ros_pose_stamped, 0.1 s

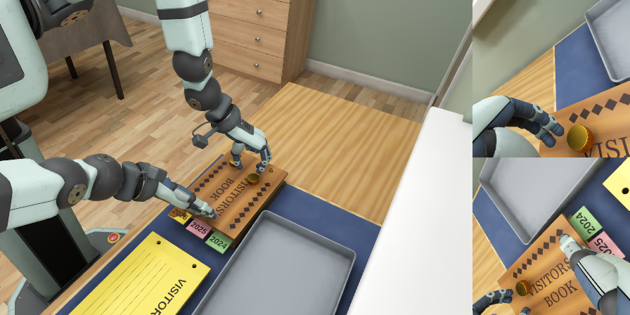R 435 178 146, 19 98 -3, 33 -9 -94, 25, tips 47 87 62, 22 121 81, 3 129 86, -15 121 82. L 460 296 87, 0 -2 -100, -86 -51 1, 30, tips 12 -18 105, 21 -61 105, 5 -60 105, -9 -36 48. Base. Camera 717 -154 595, -40 61 -68, 84 55 1
right_pose: {position: {x: 0.4352, y: 0.1781, z: 0.1455}, orientation: {x: -0.715, y: -0.057, z: -0.184, w: 0.673}}
right_gripper: {position: 0.0254}
right_thumb: {thumb_x: 0.0465, thumb_y: 0.0870, thumb_z: 0.0621}
right_index: {index_x: 0.0221, index_y: 0.1214, index_z: 0.0807}
right_middle: {middle_x: 0.0035, middle_y: 0.1287, middle_z: 0.0859}
right_ring: {ring_x: -0.0146, ring_y: 0.1214, ring_z: 0.0820}
left_pose: {position: {x: 0.4600, y: 0.2955, z: 0.0872}, orientation: {x: 0.868, y: -0.497, z: 0.003, w: 0.008}}
left_gripper: {position: 0.0297}
left_thumb: {thumb_x: 0.0117, thumb_y: -0.0182, thumb_z: 0.1046}
left_index: {index_x: 0.0207, index_y: -0.0607, index_z: 0.1053}
left_middle: {middle_x: 0.0052, middle_y: -0.0603, middle_z: 0.1053}
left_ring: {ring_x: -0.0086, ring_y: -0.0362, ring_z: 0.0475}
base: {forward: 0.0000, left: 0.0000, turn_left: 0.000}

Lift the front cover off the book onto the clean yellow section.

right_pose: {position: {x: 0.4346, y: 0.1778, z: 0.1417}, orientation: {x: -0.717, y: -0.055, z: -0.180, w: 0.671}}
right_gripper: {position: 0.0283}
right_thumb: {thumb_x: 0.0466, thumb_y: 0.0871, thumb_z: 0.0620}
right_index: {index_x: 0.0222, index_y: 0.1225, index_z: 0.0799}
right_middle: {middle_x: 0.0005, middle_y: 0.1348, middle_z: 0.0774}
right_ring: {ring_x: -0.0146, ring_y: 0.1211, ring_z: 0.0821}
left_pose: {position: {x: 0.4258, y: 0.3142, z: 0.0925}, orientation: {x: 0.861, y: -0.508, z: 0.014, w: 0.025}}
left_gripper: {position: 0.0370}
left_thumb: {thumb_x: 0.0127, thumb_y: -0.0142, thumb_z: 0.1046}
left_index: {index_x: 0.0197, index_y: -0.0647, index_z: 0.1053}
left_middle: {middle_x: 0.0051, middle_y: -0.0642, middle_z: 0.1053}
left_ring: {ring_x: -0.0086, ring_y: -0.0342, ring_z: 0.0535}
